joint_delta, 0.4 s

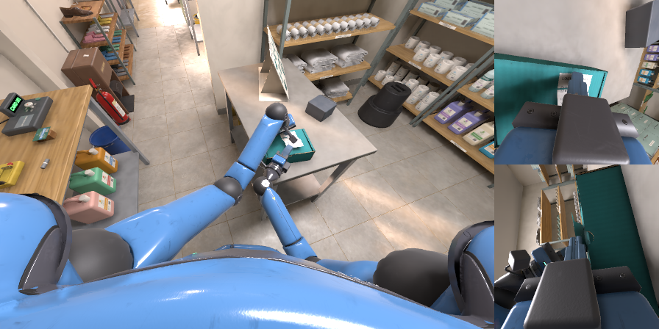R joints -31 -2 105 -83 -63 165, 565 -155 93, 86 -51 0, 0 0 -100, 0. L joints -30 41 75 5 -83 50, 666 -150 93, 44 -35 -83, 21 -86 47, 0. Torso joints 557. Base. Camera 99 4 669, 54 3 -84, 6 -100 0

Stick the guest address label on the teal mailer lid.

R498503504501492494514 L500500497499501500500 B500500500
